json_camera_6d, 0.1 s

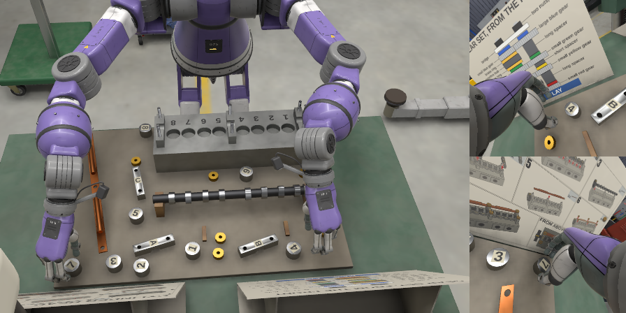R -367 238 1050, -1 65 76, -26 73 -63, 44, tips 15 17 125, 24 76 125, 7 77 125, -10 40 66. L 175 180 1057, -1 65 76, -25 -73 63, 43, tips 15 -18 124, 23 -76 125, 6 -76 125, -10 -40 66. Base. Camera 1001, 1 -65 -76
{"right": {"position": [-0.367, 0.238, 1.050], "rotation": [0.966, 0.206, -0.159, -0.260, 0.730, -0.632], "gripper": 0.044, "thumb": [0.015, 0.017, 0.125], "index": [0.024, 0.076, 0.125], "middle": [0.007, 0.077, 0.125], "ring": [-0.010, 0.040, 0.066]}, "left": {"position": [0.175, 0.180, 1.057], "rotation": [-0.969, 0.181, -0.171, -0.249, -0.735, 0.631], "gripper": 0.043, "thumb": [0.015, -0.018, 0.124], "index": [0.023, -0.076, 0.125], "middle": [0.006, -0.076, 0.125], "ring": [-0.010, -0.040, 0.066]}, "base": [0.000, 0.000, 0.000]}

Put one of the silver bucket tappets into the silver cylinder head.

{"right": {"position": [-0.366, 0.241, 1.054], "rotation": [0.966, 0.207, -0.158, -0.260, 0.729, -0.633], "gripper": 0.044, "thumb": [0.015, 0.017, 0.125], "index": [0.023, 0.076, 0.125], "middle": [0.007, 0.077, 0.125], "ring": [-0.010, 0.040, 0.066]}, "left": {"position": [0.175, 0.184, 1.062], "rotation": [-0.968, 0.180, -0.172, -0.249, -0.735, 0.631], "gripper": 0.044, "thumb": [0.015, -0.017, 0.124], "index": [0.023, -0.076, 0.125], "middle": [0.006, -0.076, 0.125], "ring": [-0.010, -0.040, 0.065]}, "base": [0.000, 0.000, 0.000]}
